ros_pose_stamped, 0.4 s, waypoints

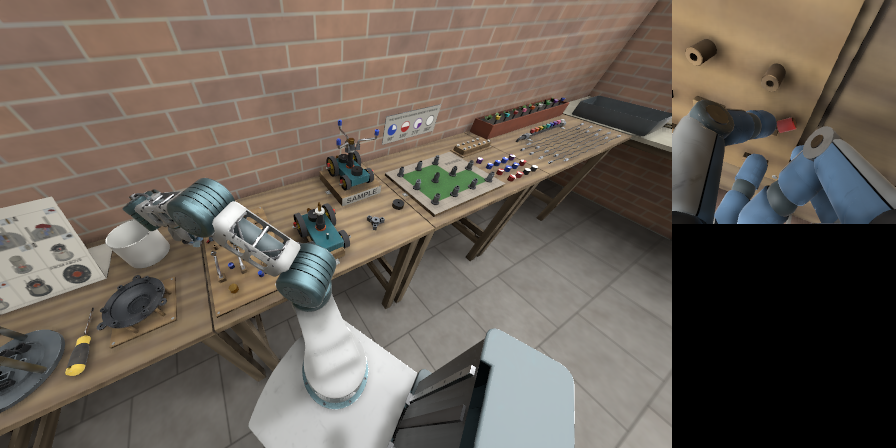R 723 -57 897, 19 -28 -94, 82 57 0, 25, tips 0 -22 158, -23 0 98, 0 22 158, -35 0 158. Base. Head -54 46. Camera -13 98 1559, 40 -56 -72, -81 -59 0
pose: {position: {x: 0.7225, y: -0.0569, z: 0.8967}, orientation: {x: 0.459, y: 0.871, z: -0.081, w: 0.154}}
gripper: {position: 0.0254}
thumb: {thumb_x: 0.0000, thumb_y: -0.0222, thumb_z: 0.1575}
index: {index_x: -0.0235, index_y: 0.0000, index_z: 0.0982}
middle: {middle_x: 0.0000, middle_y: 0.0222, middle_z: 0.1579}
ring: {ring_x: -0.0348, ring_y: 0.0000, ring_z: 0.1575}
base: {forward: 0.0000, left: 0.0000, turn_left: 0.000}
head: {pan: -0.946, tilt: 0.810}

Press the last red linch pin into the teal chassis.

pose: {position: {x: 0.7236, y: -0.0585, z: 0.8934}, orientation: {x: 0.500, y: 0.849, z: -0.087, w: 0.148}}
gripper: {position: 0.0255}
thumb: {thumb_x: 0.0000, thumb_y: -0.0223, thumb_z: 0.1575}
index: {index_x: -0.0234, index_y: 0.0000, index_z: 0.0988}
middle: {middle_x: 0.0000, middle_y: 0.0224, middle_z: 0.1579}
ring: {ring_x: -0.0343, ring_y: 0.0000, ring_z: 0.1572}
